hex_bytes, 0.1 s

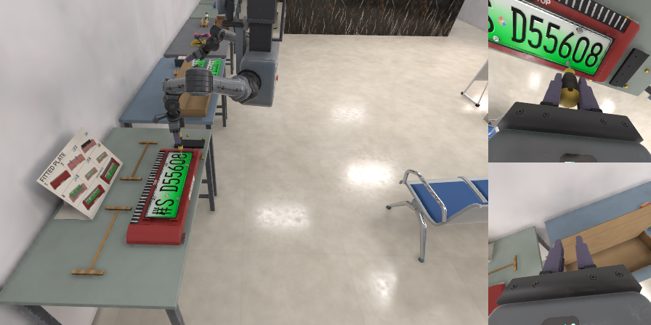R -366 694 1864, -82 53 23, 27 0 96, 26. L -335 847 1159, 1 100 0, -13 0 99, 31. Base. Camera 1100, 1 66 76, 100 -1 0

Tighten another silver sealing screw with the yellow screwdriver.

800800800800800800B9983E81E7FB7FC80A585C4B800800800
